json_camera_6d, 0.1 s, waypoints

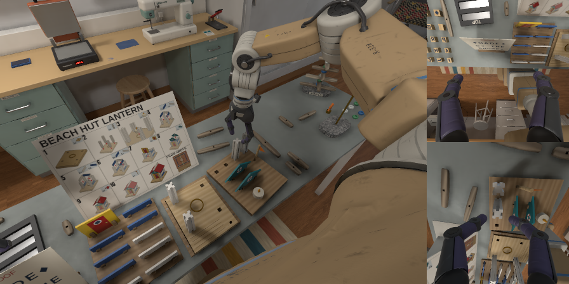R 87 -22 728, -1 66 75, 67 56 -49, 39, tips 0 -28 146, 0 28 147. L -378 189 276, -1 66 75, 79 -46 41, 126, tips 0 75 146, 0 -74 147. Base. Head -38 48. Camera 677, 0 -67 -75
{"right": {"position": [0.087, -0.022, 0.728], "rotation": [0.746, -0.496, 0.444, 0.665, 0.562, -0.491], "gripper": 0.039, "thumb": [0.000, -0.028, 0.146], "index": [0.000, 0.028, 0.147]}, "left": {"position": [-0.378, 0.189, 0.276], "rotation": [-0.617, -0.591, 0.520, 0.787, -0.458, 0.413], "gripper": 0.126, "thumb": [0.000, 0.075, 0.146], "index": [0.000, -0.074, 0.147]}, "base": [0.000, 0.000, 0.000], "head": [-0.665, 0.840]}

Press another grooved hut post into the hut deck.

{"right": {"position": [0.087, -0.001, 0.753], "rotation": [0.749, -0.494, 0.441, 0.662, 0.562, -0.496], "gripper": 0.029, "thumb": [0.000, -0.023, 0.146], "index": [0.000, 0.023, 0.147]}, "left": {"position": [-0.379, 0.189, 0.277], "rotation": [-0.617, -0.591, 0.520, 0.787, -0.459, 0.413], "gripper": 0.126, "thumb": [0.000, 0.075, 0.146], "index": [0.000, -0.074, 0.147]}, "base": [0.001, 0.000, 0.001], "head": [-0.652, 0.841]}
